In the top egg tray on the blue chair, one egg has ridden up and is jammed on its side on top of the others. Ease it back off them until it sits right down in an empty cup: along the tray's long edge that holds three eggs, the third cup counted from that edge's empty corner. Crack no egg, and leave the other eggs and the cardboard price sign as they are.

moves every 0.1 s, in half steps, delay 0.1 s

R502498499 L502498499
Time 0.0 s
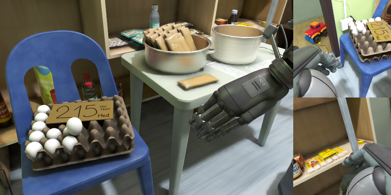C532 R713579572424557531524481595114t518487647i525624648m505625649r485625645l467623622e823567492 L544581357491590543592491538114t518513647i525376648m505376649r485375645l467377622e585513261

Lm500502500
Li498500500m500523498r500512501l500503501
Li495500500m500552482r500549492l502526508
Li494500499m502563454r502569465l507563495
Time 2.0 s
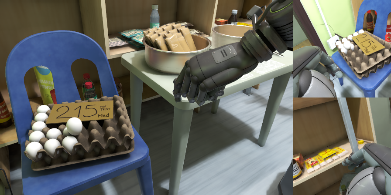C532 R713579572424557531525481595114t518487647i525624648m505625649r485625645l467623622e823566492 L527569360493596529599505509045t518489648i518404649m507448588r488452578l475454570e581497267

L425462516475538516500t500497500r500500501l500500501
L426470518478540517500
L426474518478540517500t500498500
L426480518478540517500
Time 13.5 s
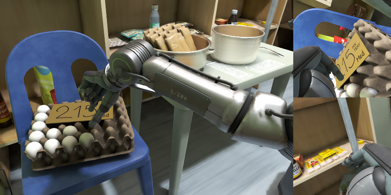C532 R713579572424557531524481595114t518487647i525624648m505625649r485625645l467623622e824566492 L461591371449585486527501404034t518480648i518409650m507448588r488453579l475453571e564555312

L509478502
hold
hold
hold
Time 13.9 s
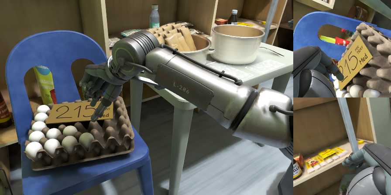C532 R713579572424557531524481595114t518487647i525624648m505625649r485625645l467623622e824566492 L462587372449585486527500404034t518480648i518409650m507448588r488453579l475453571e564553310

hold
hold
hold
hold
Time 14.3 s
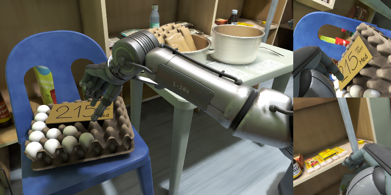C532 R713579572424557531524481595114t518487647i525624648m505625649r485625645l467623622e824566492 L462587372449585486527500404034t518480648i518409650m507448588r488453579l475453571e564553310

hold
hold
hold
hold
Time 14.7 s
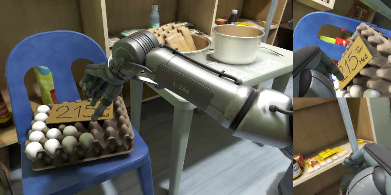C532 R713579572424557531524481595114t518487647i525624648m505625649r485625645l467623622e824566492 L462587372449585486527500404034t518480648i518409650m507448588r488453579l475453571e564553310

done
